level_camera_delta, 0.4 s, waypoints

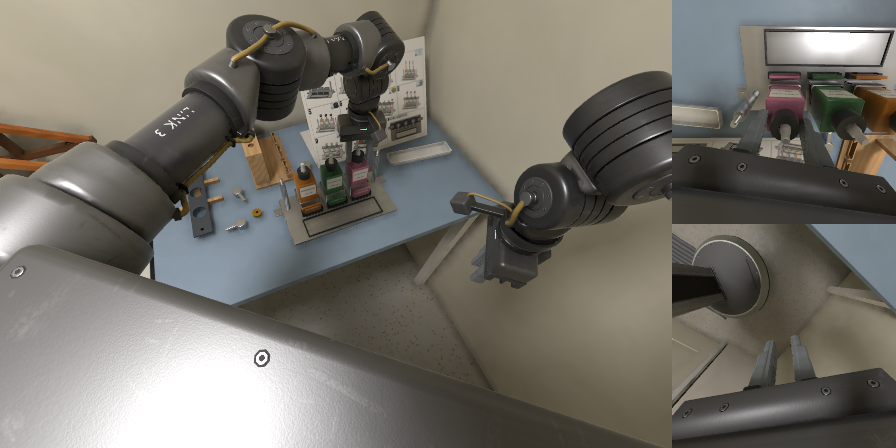R 247 441 181, 0 100 0, 33 0 94, 20. L 61 535 549, 0 100 0, -99 0 -16, 42. Base. Camera 676, 0 85 53, 100 0 0

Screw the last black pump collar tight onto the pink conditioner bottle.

R500500500 L500500500500500500459 B500500500
